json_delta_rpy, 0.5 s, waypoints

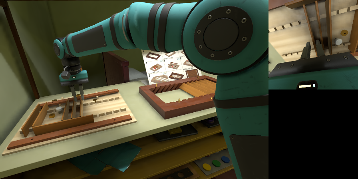R 564 569 84, 0 0 -100, -27 96 0, 20. Base. Camera -43 322 346, 93 -2 -37, -4 -100 -7

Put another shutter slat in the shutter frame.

{"arm": {"position": {"x": -0.1, "y": -1.8, "z": -31.3}}}
